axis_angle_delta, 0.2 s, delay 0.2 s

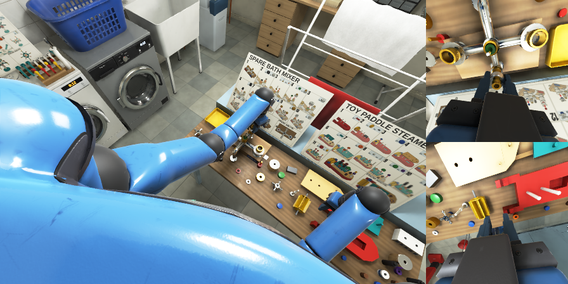R 346 -351 131, -1 0 -100, -38 -92 0, 28. L 618 30 114, 0 0 -100, 62 78 0, 31. Base. Camera 90 25 868, 44 18 -88, 39 -92 0

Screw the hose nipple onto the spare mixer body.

right position: 0.0 0.0 0.0
left position: 0.0 0.0 -0.9; gripper: 1.9
base: 0.0 0.0 0.0
